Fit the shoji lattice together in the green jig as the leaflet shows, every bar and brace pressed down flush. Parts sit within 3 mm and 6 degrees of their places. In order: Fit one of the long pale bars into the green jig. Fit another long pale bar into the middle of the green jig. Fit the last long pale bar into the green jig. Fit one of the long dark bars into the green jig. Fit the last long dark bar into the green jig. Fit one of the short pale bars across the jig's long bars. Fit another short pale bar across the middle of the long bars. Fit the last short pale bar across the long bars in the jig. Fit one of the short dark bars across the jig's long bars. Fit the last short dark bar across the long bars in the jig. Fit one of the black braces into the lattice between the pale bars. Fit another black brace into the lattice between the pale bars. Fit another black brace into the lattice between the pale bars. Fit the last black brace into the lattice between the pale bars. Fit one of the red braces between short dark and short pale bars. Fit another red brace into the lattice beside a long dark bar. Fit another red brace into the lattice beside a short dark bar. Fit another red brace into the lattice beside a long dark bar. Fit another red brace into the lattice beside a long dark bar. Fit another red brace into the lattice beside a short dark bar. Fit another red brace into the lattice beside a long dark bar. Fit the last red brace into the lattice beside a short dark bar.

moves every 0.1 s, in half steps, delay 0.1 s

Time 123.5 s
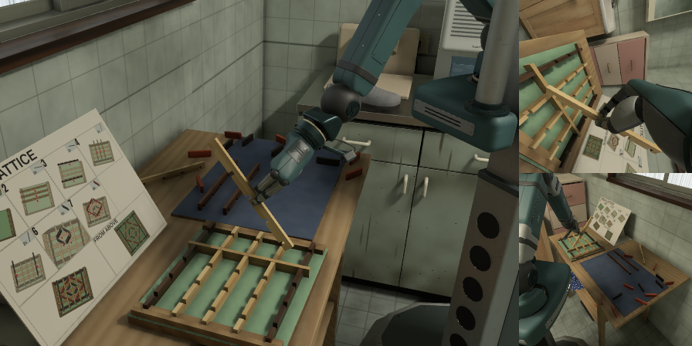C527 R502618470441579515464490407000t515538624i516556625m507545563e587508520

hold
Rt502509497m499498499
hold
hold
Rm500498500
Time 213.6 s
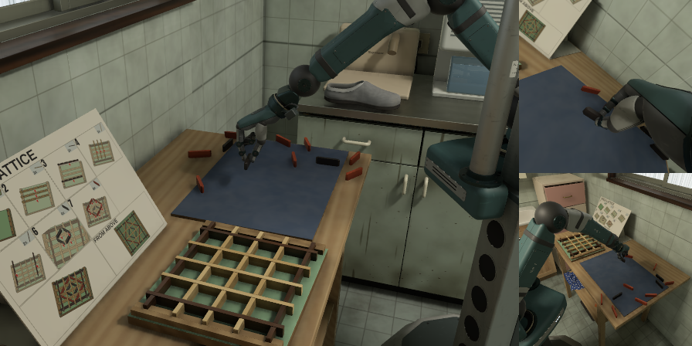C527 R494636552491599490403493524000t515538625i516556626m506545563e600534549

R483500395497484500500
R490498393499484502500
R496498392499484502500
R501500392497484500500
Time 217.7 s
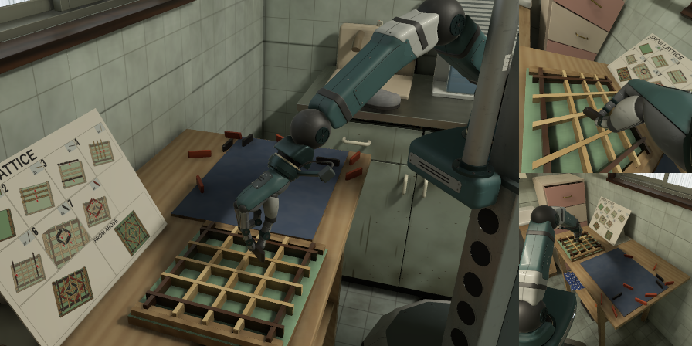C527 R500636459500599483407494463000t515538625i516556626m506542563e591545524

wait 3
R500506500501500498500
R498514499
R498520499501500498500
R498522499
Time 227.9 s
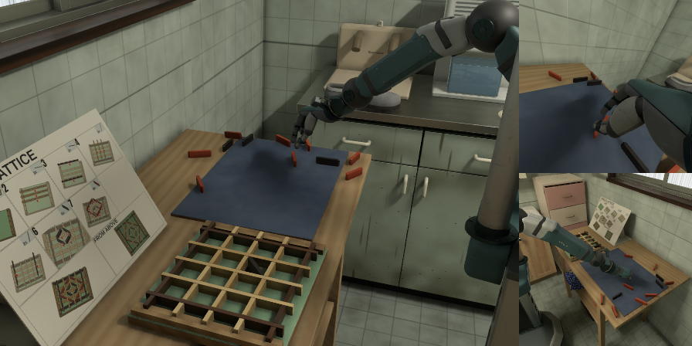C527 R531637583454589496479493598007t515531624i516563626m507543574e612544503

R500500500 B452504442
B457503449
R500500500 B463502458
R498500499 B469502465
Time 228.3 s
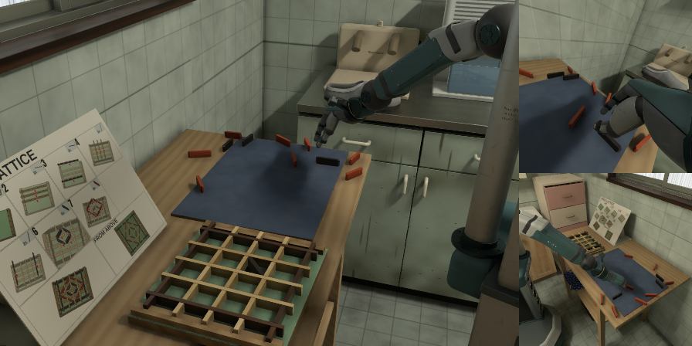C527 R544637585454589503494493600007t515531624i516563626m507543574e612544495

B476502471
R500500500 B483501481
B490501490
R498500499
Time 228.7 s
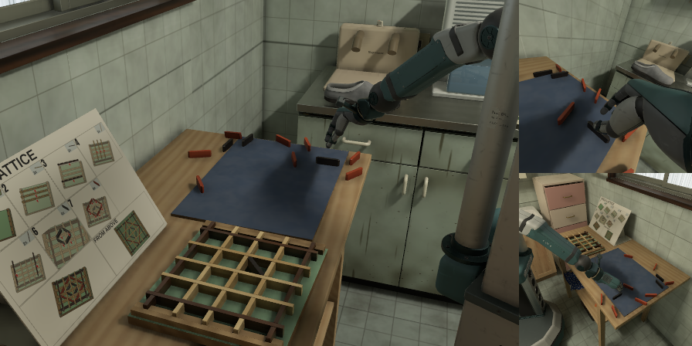C527 R549637584455589507501493600007t515531624i516563626m507543574e611544488

hold
hold
hold
hold
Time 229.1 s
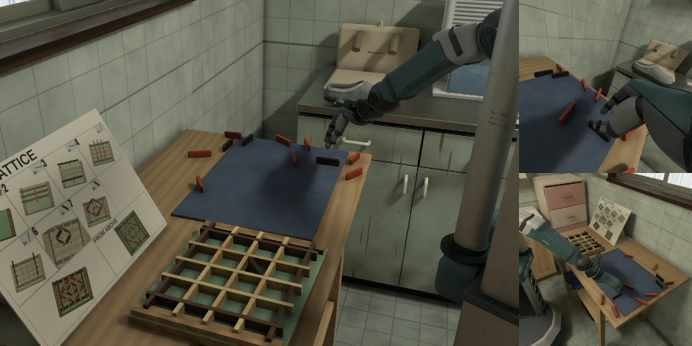C527 R549637584455589507501493600007t515531624i516563626m507543574e611544488

hold
hold
hold
B500500500
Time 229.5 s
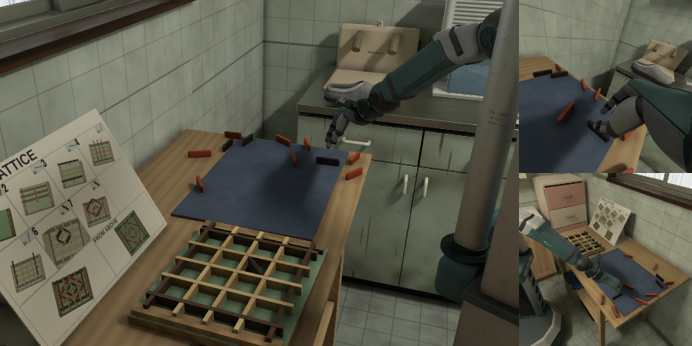C527 R550637584455589507502493600007t515531624i516563626m507543574e611544488

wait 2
R503514502
R506528505
R506540505500502500500
R505544504
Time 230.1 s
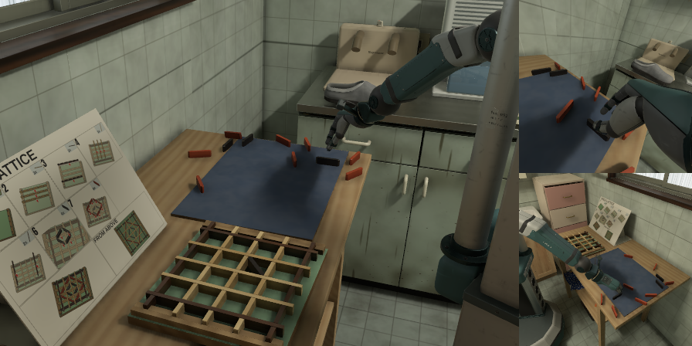C527 R550641585455589507502493600007t515531624i516563626m507543574e610547490

R503540502
R503532502
R503522500
R501514498
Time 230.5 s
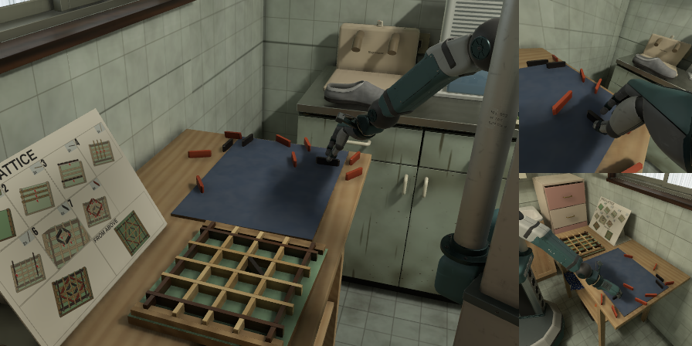C527 R551649585455589507502493600007t515531624i516563626m507543574e609551492

hold
hold
hold
Rt500505500i500494500
hold
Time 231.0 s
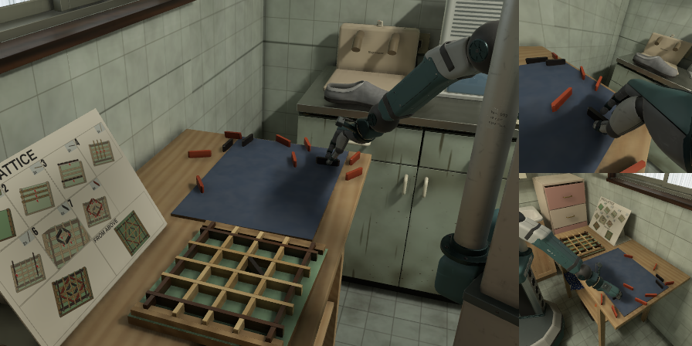C527 R551650585455589507502493600006t515532624i515562626m507543574e609551493

Ri501493500
Rt500504500i501493500
Rt500504500i501493499
Rt500502499i501496498
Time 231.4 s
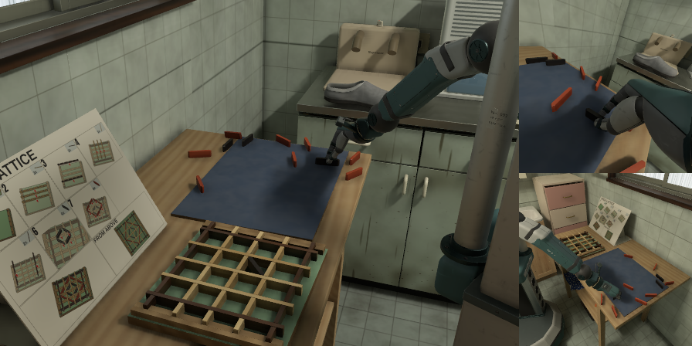C527 R551650585455589507502493600000t515535625i516556627m507543574e609551493

Rt500506498i501493497m500500499
Rt501510496i502491496m500500497
R500496500
R500486500t501510497i501490497m500500497
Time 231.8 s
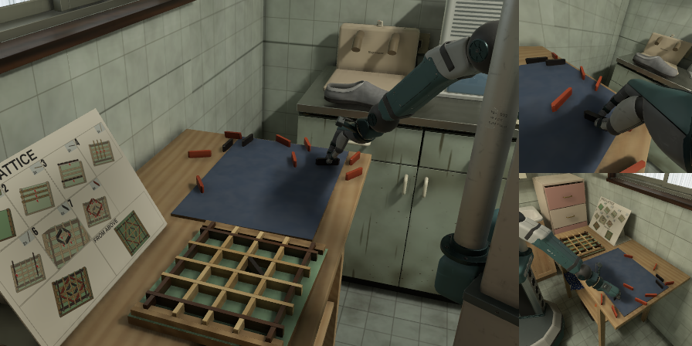C527 R551650585455589507502493600000t515536624i517554625m507543572e609551493

R500470500m500500497
R500452500m500500497
R507444485t502510497m500500497
R519444456500500503500
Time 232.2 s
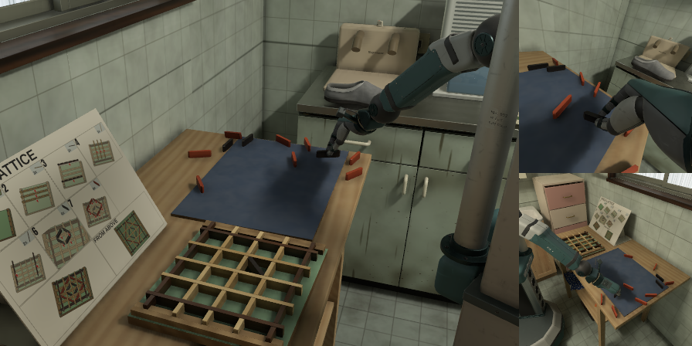C527 R551641584455589507502493600000t515536624i516554626m507543568e611545489

R528458433m500500497
R532480418499500502500
R528498425499500502500m500500497
R521502445
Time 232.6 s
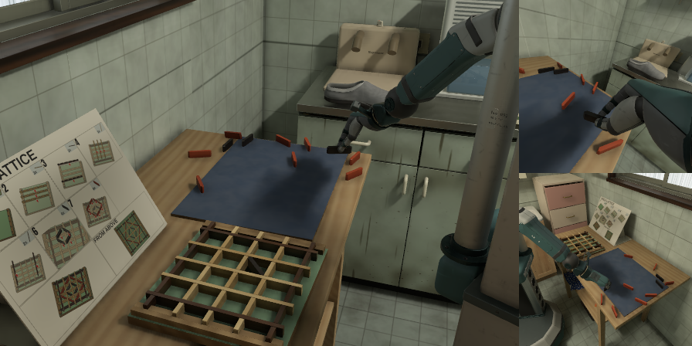C527 R558636569453588508503493600000t515536624i516554626m507543565e616534479

R510502467
R503500487m500501499
hold
R498500499
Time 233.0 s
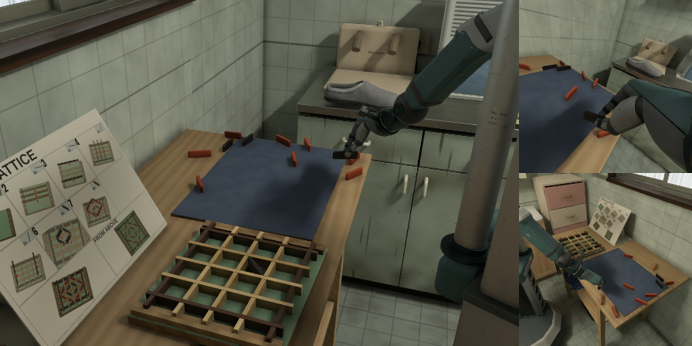C527 R559636565453588507503493600000t515536624i516554626m507544563e617532477

hold
hold
Rt503510497m499498499
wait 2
Rt502510497m499498500
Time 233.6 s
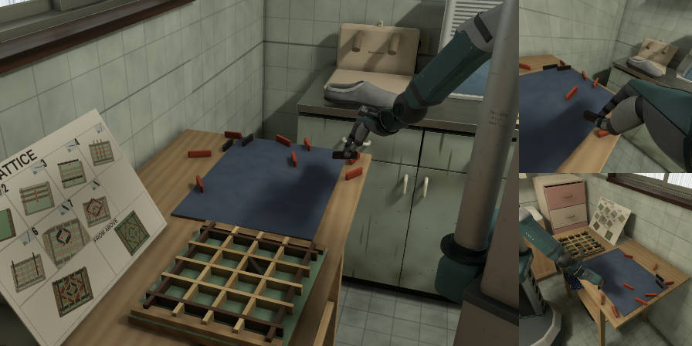C527 R559636565453588507503493600000t515536624i516554626m506543563e617532477

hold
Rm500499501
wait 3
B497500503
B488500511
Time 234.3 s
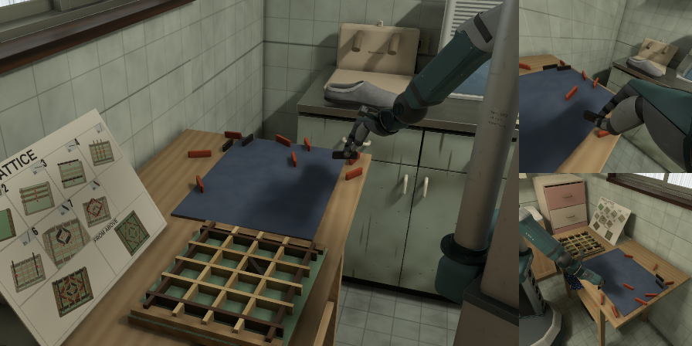C527 R559636565453588507503493600000t515536624i516554626m506541563e617532477

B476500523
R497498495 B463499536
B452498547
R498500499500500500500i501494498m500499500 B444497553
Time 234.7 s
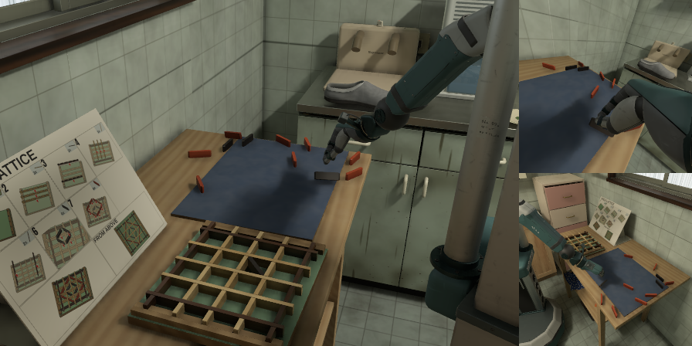C527 R536636546452588503493493600000t516540623i517550625m506541563e601532464

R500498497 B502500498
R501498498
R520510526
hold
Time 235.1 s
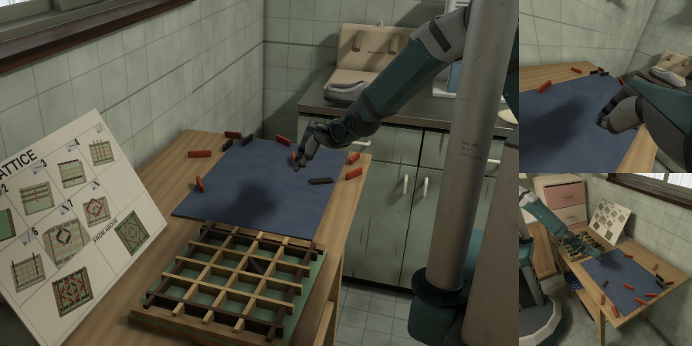C527 R531635541454588504494492600000t516540623i517550625m506540563e600533465

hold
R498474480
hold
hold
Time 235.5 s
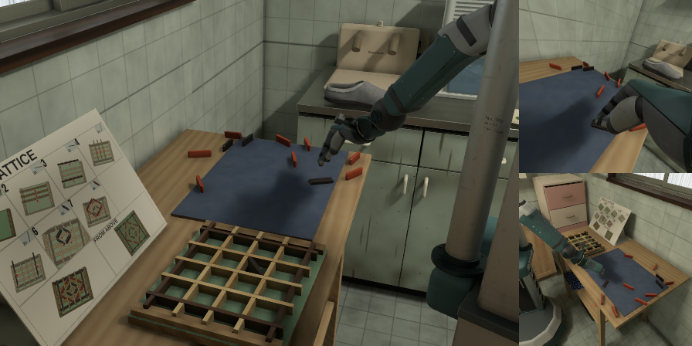C527 R538636547452588503494493600000t516540623i517550625m506540563e603531465

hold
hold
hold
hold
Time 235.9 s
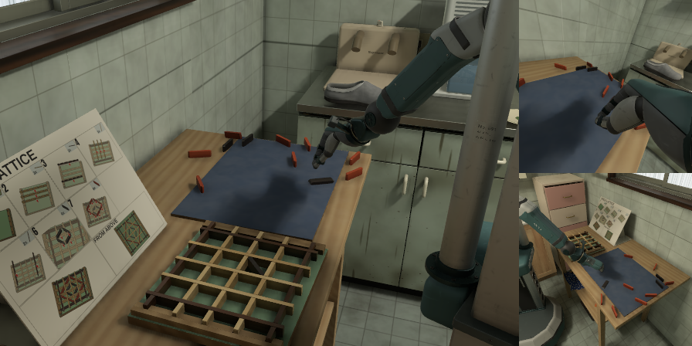C527 R536636546452588503494493600000t516540623i517550625m506540563e602531464

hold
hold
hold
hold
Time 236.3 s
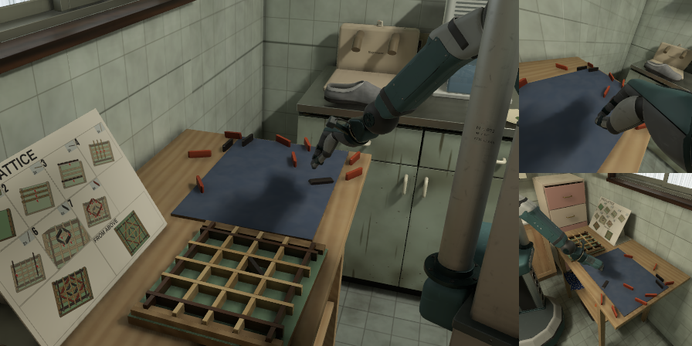C527 R536636546452588503494493600000t516540623i517550625m506540563e602531464

hold
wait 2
Rt501505499i501497499
Rt500493502i499512503m500500502
Rt499474504i498532504m500501504
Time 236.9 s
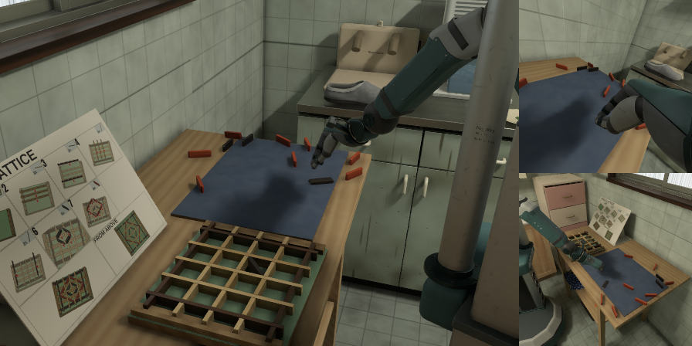C527 R536636546452588503494493600000t517540623i517551625m506540564e602531464

Rt498462502i497546500m500503507
Rt499459499i499543496m501501506
Rt500471496m500503506
Rt500482497m500501504
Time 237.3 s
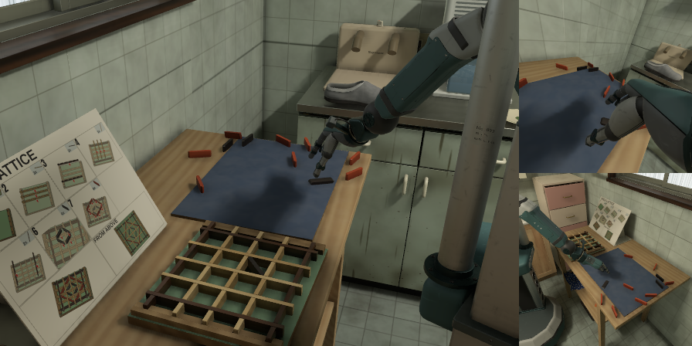C527 R536636546452588503494493600062t515496625i515603625m506542571e602531464

Rt500492498
hold
hold
R517500511500502497500t500513502i500486502
R537498524501502493500t500512502i500482499
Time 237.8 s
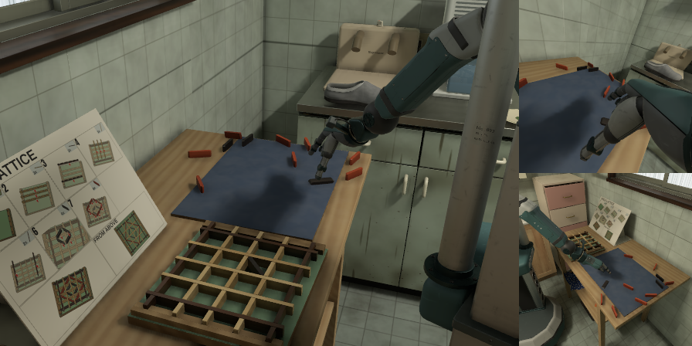C527 R536636546452588503494493600072t515487623i515606623m506543574e602531464

R557498540502504491500t500513501i500484496
R572498551501506488500t500509496i500487485
R581500556500506487500t500509491i501489484
R581500556500506487500t500511484i501490488
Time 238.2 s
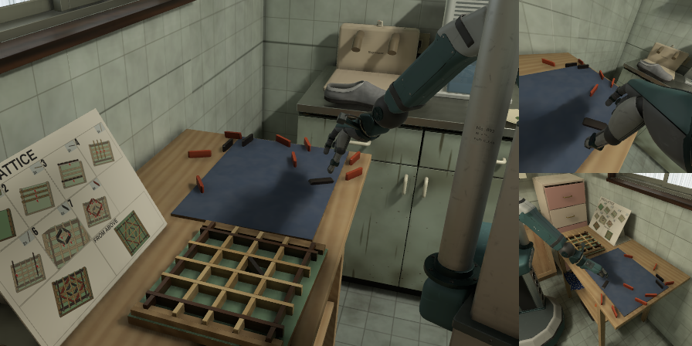C527 R548636554458591505497493600045t515503624i515584619m506543574e605531466

R581498556500506487500t501509486i502490496
R582498557500506487500t501511490i501495500
R585498560500506487500t501512495i501495500
R584500558499506489500t499501499i500499499
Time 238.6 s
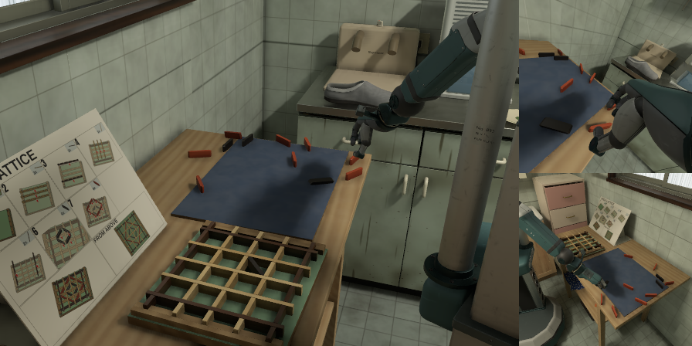C527 R565636566467594506500494600026t516516608i517571608m506543574e611533471

R585500557497506488500t500501499i501495498m500500498
R585498557497504488500t500501500i500499500m500500501
R584498558497504488500
R582500557499504489500t500503500
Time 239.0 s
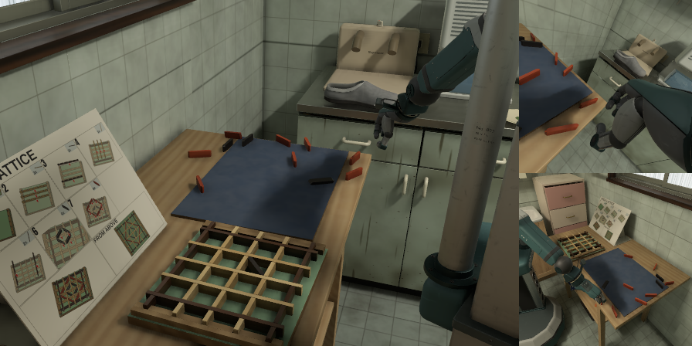C527 R585636579477597505504496600018t516522606i517568607m506543574e618537478

R582500557499502489500i500498500m500501499
R582498557496502489500t501502500i500500501m500501500
R582500554496502489500t501502499i500498499m500500499
R576500549497502490500t501501500i500501500m500500501
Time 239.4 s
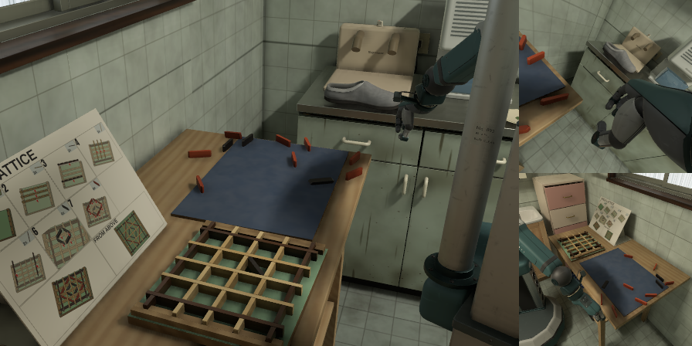C527 R600636590484599503506498600016t517524606i517568608m506544574e622542483

R557500537498502493500
R537500524498500496500
R519498512
hold
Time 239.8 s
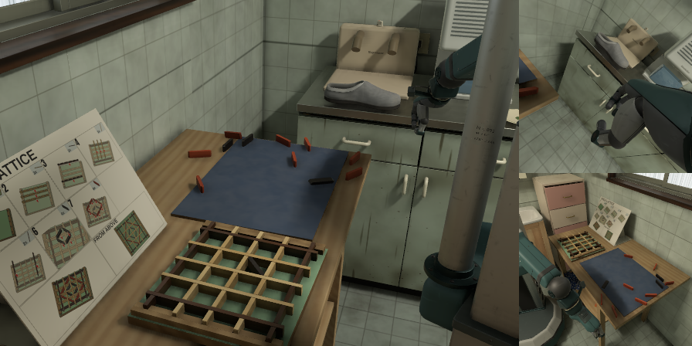C527 R613636599490599500506500600016t517525606i517569608m506544575e627548489

hold
hold
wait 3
R497500500
hold
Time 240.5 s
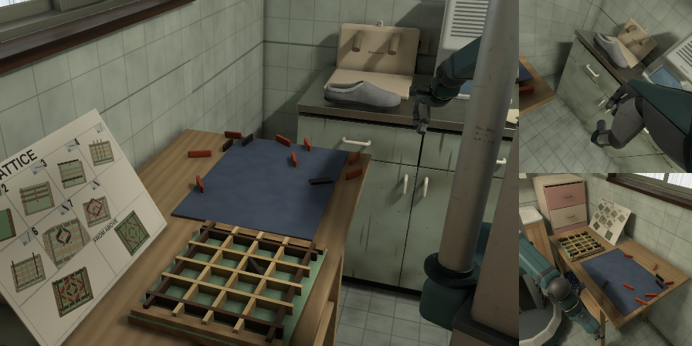C527 R613636599490599501506500600016t517525606i517569608m506544575e627548489

hold
hold
R503500500 B496500505
B485500518
B469499533
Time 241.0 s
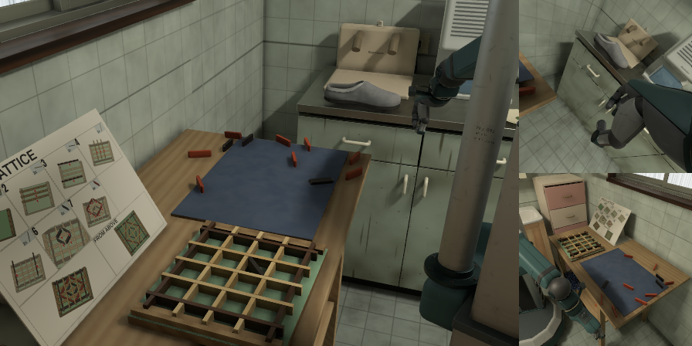C527 R612636599489599500505500600016t517525606i517569608m506544575e626548488

R494494495 B456499543
R497496495 B448498549
B447498553
B450499551
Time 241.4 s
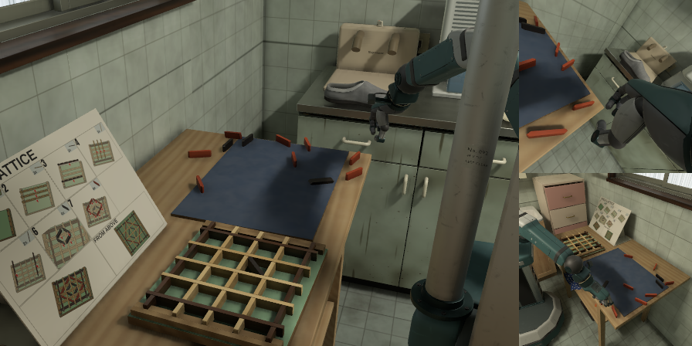C527 R569636577490599499489500599016t517525606i517569608m506544575e598548468

B460499541
B474500527
R502502504 B490501510
R506502505
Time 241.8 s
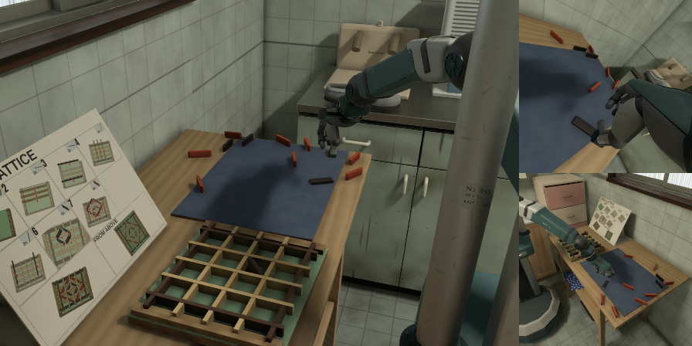C527 R543635558490599498478500598016t518525606i517569608m506544575e586548456

hold
R497498498
hold
hold
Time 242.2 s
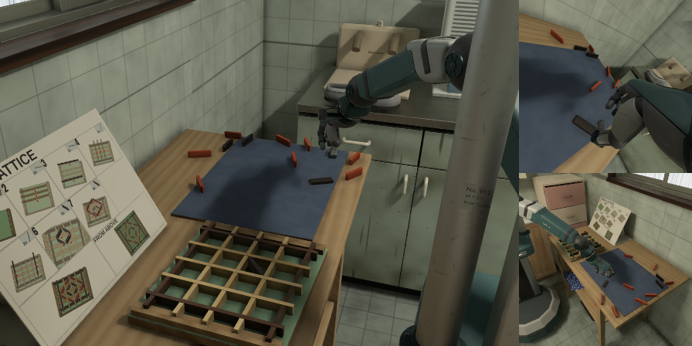C527 R544636558490599498479500598016t518525606i517569608m506544575e587548456

hold
hold
hold
hold
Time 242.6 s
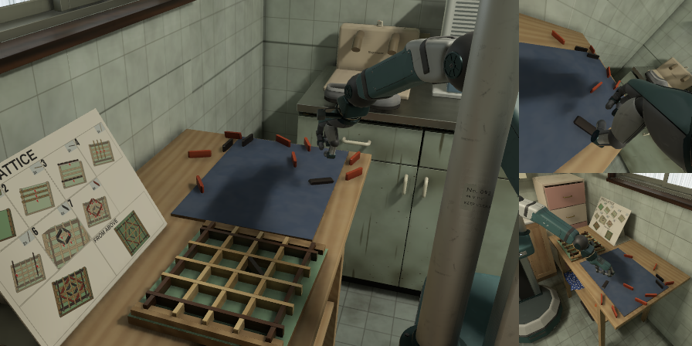C527 R543636558490599498478500598016t518525606i517569608m506544575e586548456

B500500500
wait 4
R503500500500500500500
hold
hold
hold
R500518500502500501500
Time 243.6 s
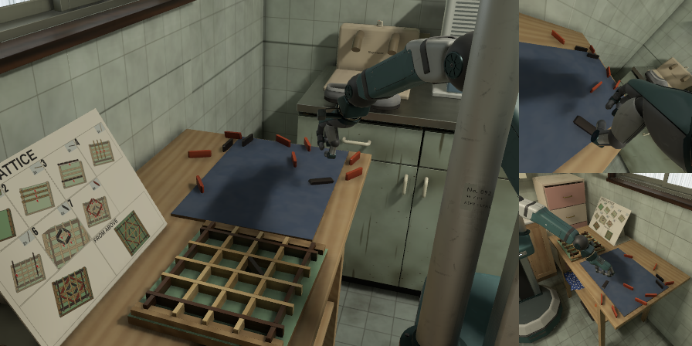C527 R544636558490599498479500598016t518525606i517569608m506544575e587548456

R499538502
R497558500503502502500
R497568500505502504500
R497562500503502502500
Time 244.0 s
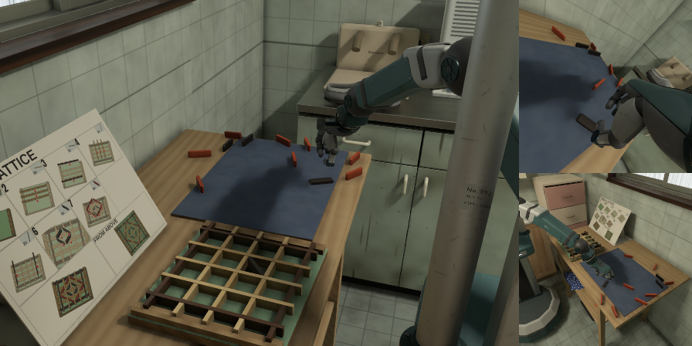C527 R543645558489599500479498598016t518525606i517569608m506544575e585552459

R500550500502502501500
R500534500
R500522500
R500514500
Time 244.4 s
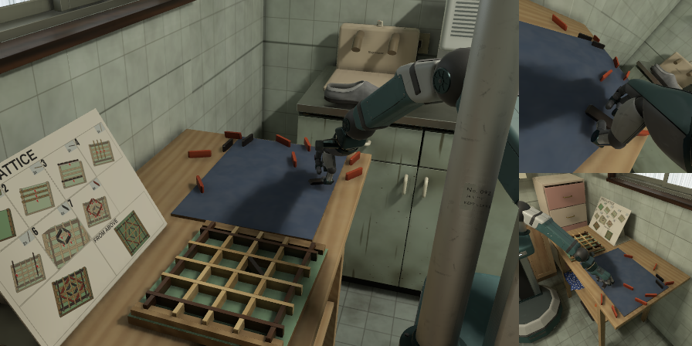C527 R543654559487599501480497598016t518525606i517569608m506544575e585556461

R500510500
hold
hold
hold
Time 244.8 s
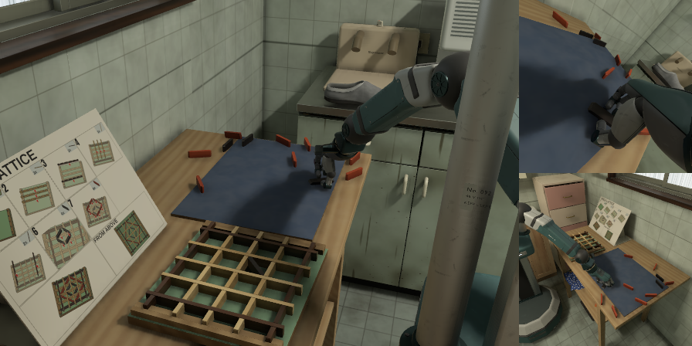C527 R543657559487599501480497598016t518525606i517569608m506544575e584557461

R501500498
hold
hold
R500500500500500500500
hold
hold
hold
R500502500
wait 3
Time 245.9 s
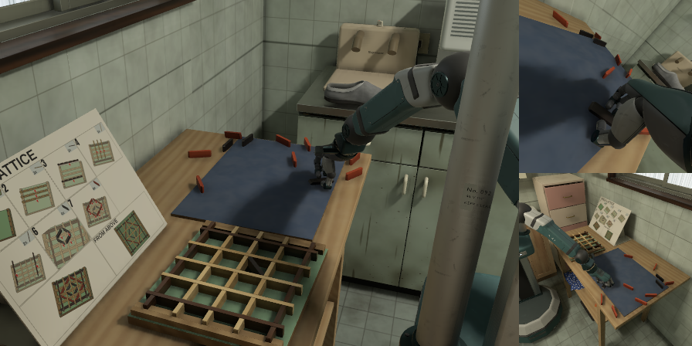C527 R543657559487599501480497598016t518525606i517569608m506544575e584558462

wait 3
R500502500
hold
hold
Rt500505500i500495500
hold
Ri500495500
Ri501495500
Ri501495500
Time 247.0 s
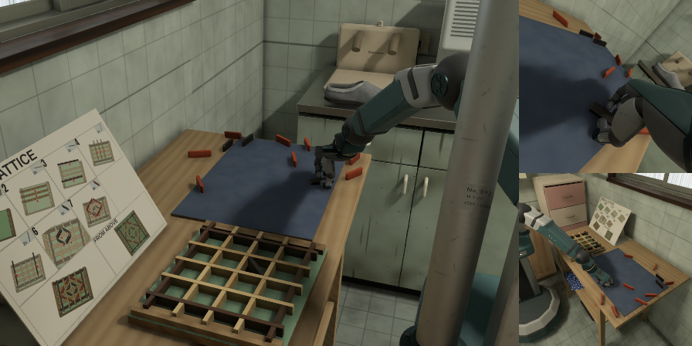C527 R543657559487599501480497598009t518529606i518564608m506544575e584558462

Rt500499500i500499500
Rt500500499i500499499m500500499
Rt500502499i500498498m500500497
Rt500502499
R500496500t500503499i500496499m500500497
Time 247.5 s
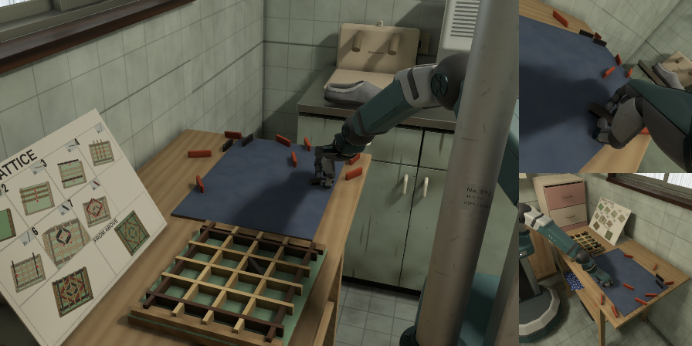C527 R543657559487599501480497598008t518530606i518562607m506544573e584558462

R500492500m500500497
R500488500m500500497
R501484498m500500497
R501480498m500500497
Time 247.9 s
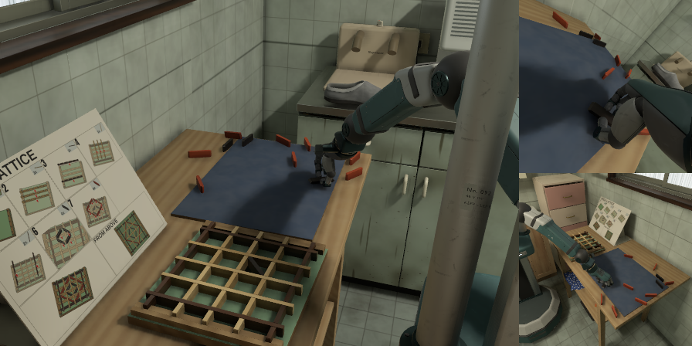C527 R543656559487599501480497598007t518531606i518562608m506544569e584557461

R500482500
R500488500m500500497
hold
hold
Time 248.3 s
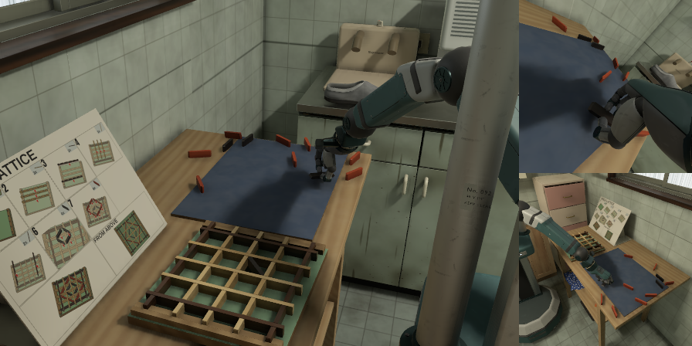C527 R543652558487599501480497598007t518531606i518562608m506544566e585555460

hold
R500490500
R500478500
R498462496
